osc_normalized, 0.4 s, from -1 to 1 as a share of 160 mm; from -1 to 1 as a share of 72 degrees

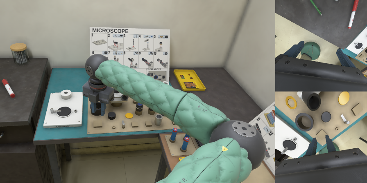R 790 -235 69, 1 0 -100, -30 -95 0, 30. L 671 238 255, 0 0 -100, 50 -87 0, 110. Camera 117 -381 680, 81 0 -59, 7 -99 10

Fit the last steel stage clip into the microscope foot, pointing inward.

[-0.028, -0.333, -0.008, 0.002, 0.001, 0.219, 0.46, 0.000, 0.000, 0.000, 0.000, 0.000, 0.000, -1.00]
